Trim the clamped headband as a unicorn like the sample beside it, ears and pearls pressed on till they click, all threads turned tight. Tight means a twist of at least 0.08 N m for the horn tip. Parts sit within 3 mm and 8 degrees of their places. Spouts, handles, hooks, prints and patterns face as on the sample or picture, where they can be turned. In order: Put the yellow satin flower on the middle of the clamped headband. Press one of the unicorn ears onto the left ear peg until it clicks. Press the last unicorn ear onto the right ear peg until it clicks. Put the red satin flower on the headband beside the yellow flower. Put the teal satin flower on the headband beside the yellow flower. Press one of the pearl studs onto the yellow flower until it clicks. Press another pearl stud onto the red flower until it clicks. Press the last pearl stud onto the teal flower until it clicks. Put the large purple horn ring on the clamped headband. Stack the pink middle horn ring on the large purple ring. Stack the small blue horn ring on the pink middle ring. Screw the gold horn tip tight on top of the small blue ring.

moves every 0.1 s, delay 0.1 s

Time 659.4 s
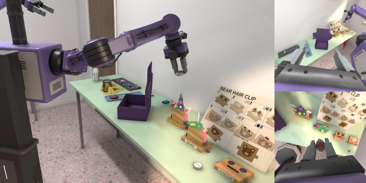C519 R551561495531594512585479451031e468528440 L366498607588547496487515402094e260519570

R508525506498508483500
R509530508498508479500
R510533508498508477500
R509534510498506476500
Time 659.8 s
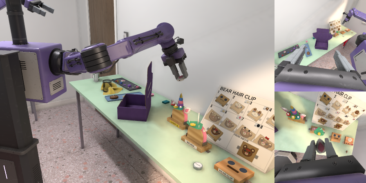C519 R553568496547588508576464446031e466533437 L366498607588547496487515402094e260519570

R509534510498505476500
R509535511498503475500
R509536511498501475500
R508537512499498475500
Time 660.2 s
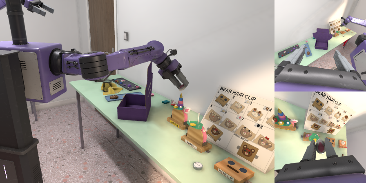C519 R557579499569572502560444442031e465539434 L366498607588547496487515402094e260519570

R508537513500496475500
R508536514502493476500
R507535515503490476500e501532499 Le500500500
R507534515504488477500e499533500
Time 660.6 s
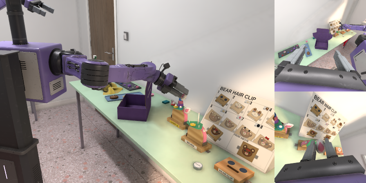C519 R559591503586550504544429444031e465547434 L366498607588547496487515402094e260519570

R506534515505487479500e500529501
R505533515507485480500e501527503
R504532515508484482500e504525506
R503531514509484482500e506523507
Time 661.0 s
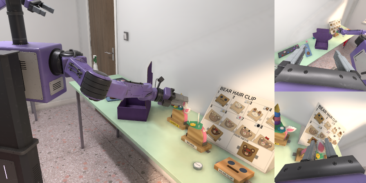C519 R562603508595527518533423445031e465557434 L366498607588547496487515402094e260519570

R503529514510483483500e511520511
R502528514511483484500e519514516
R502527514511483485500e523513520
R503525512511485487500e521517521
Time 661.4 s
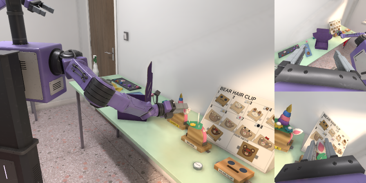C519 R563613513593505537527423442031e469564437 L366498607588547496487515402094e260519570

R505521508509488489500
R508517504506492493500
R511514500
R509509499501498499500
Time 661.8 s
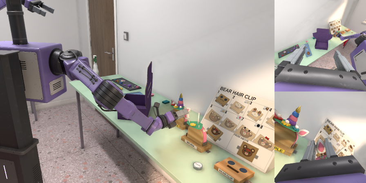C519 R564620516587490549526426438031e475569444 L366498607588547496487515402094e260519570

hold
R502501499
hold
hold
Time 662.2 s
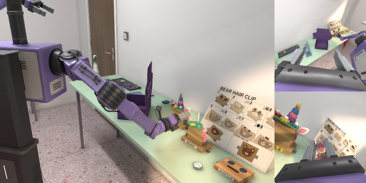C519 R567623515585487551527426438031e477570446 L366498607588547496487515402094e260519570

hold
R501501499499501500500
R501502499498502501500
R501502499
hold
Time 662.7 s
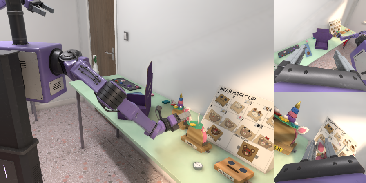C519 R567623515585488551526426438031e477570446 L366498607588547496487515402094e260519570

R501500499499500500500
hold
R500500500
hold
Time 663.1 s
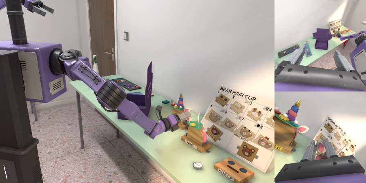C519 R567623515586489550526425439031e477570446 L366498607588547496487515402094e260519570

R500501500
R501501499
R501502498
R502502498
R501502498
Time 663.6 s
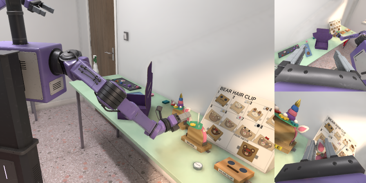C519 R568624515586489550526425439031e477570447 L366498607588547496487515402094e260519570

hold
R500501499
hold
hold
hold
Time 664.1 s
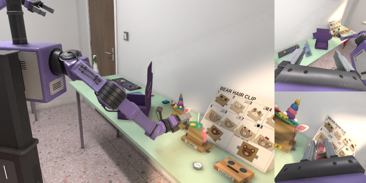C519 R568624514586489550526425439031e477570447 L366498607588547496487515402094e260519570

R501502498
R502503497
R504506494
R504506494
R504507493
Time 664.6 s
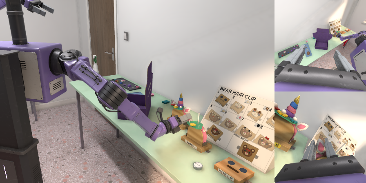C519 R568625513586489551526425439031e478570447 L366498607588547496487515402094e260519570

R506509492
hold
hold
R505507494
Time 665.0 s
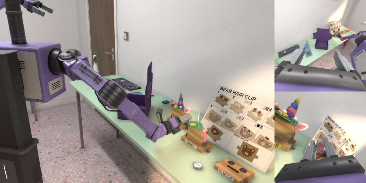C519 R568625513585487552526425439031e479571448 L365498607588546496488515402094e259519570

R504505496
R503503498 L506499499
R502501499
R502501499
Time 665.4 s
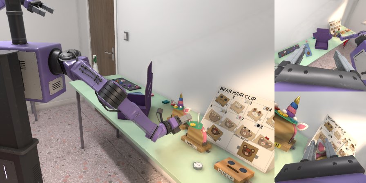C519 R568625513585488551526425439031e478571448 L365498607588547496487515402094e260519570

R501501500
hold
L500500499
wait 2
R501501499500500500510
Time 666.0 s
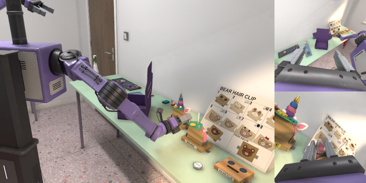C519 R568625513586489550526425439031e478570447 L366498607588547496487515402094e260519570

R501501499500500500507
hold
hold
hold
